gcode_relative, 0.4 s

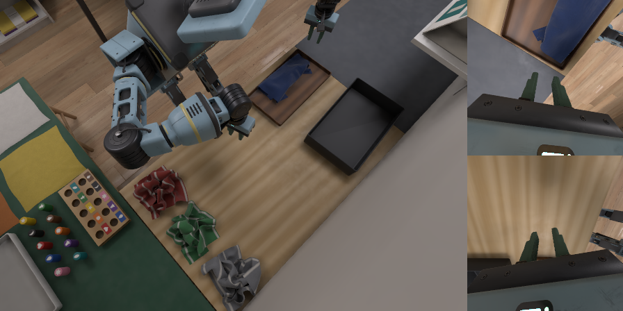R 458 -151 145, 3 -1 -100, -96 -27 -3, 28. L 370 384 114, 3 -1 -100, -95 -31 -3, 29. Base. Camera 721 -421 1004, -23 23 -94, 70 71 0

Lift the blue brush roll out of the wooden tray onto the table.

T1 G91 G1 X2.0 Y62.0 Z-6.5 A-0.6 B-1.2 C13.4 S27.8
T2 G91 G1 X20.0 Y-7.0 Z-1.9 A-0.8 B-1.4 C11.5 S28.7
